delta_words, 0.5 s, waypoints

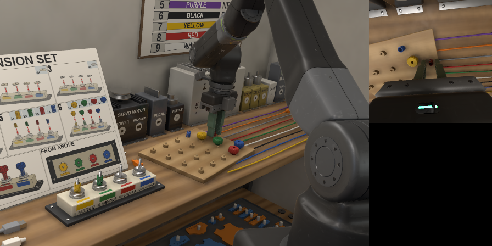R 141 460 1213, 0 100 0, 68 0 73, 23. Base. Camera 492, 4 34 94, 99 -11 0

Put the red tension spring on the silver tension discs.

R up 1 tipaway 0 close 17 B500500500
